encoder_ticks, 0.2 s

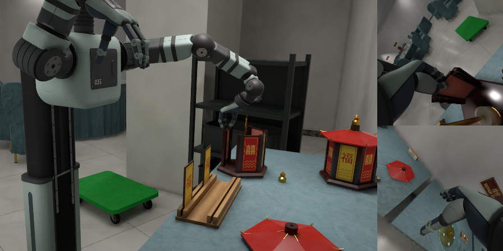R joints 157 -14 -68 113 -65 -22 -8, 428 -365 460, 0 0 -100, 100 0 0, 81, tips 13 -10 103, 18 89 104, 3 90 105, -11 90 102. L joints 105 10 -38 57 -68 -79 -154, 443 404 177, -5 1 -100, 99 -11 -5, 0, tips 13 -33 104, 18 -45 105, 4 -45 105, -10 -43 102. Torso joints 836. Base. Camera 783 -920 487, -35 91 -22, 93 37 4
3838,1888,1277,3331,1303,1802,1962,81,13,-10,103,18,89,104,3,90,105,-11,90,102,3242,2167,1615,2700,1280,1154,298,0,13,-33,104,18,-45,105,4,-45,105,-10,-43,102,836,0,0,2048

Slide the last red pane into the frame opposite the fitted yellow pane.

3839,1888,1277,3331,1303,1802,1962,81,13,-10,103,18,89,104,3,90,105,-11,90,102,3223,2167,1614,2689,1284,1168,297,0,13,-38,102,18,-42,104,4,-43,104,-10,-42,101,836,0,0,2048
